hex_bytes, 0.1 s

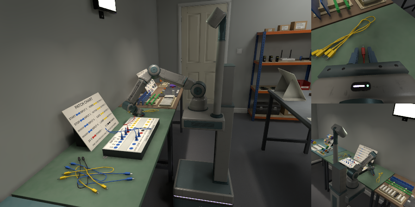R -147 616 1535, 43 59 68, 84 0 -54, 27. Base. Camera 639, -1 32 95, 100 5 0

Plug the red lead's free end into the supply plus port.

7E77FE815800800800C19800800800
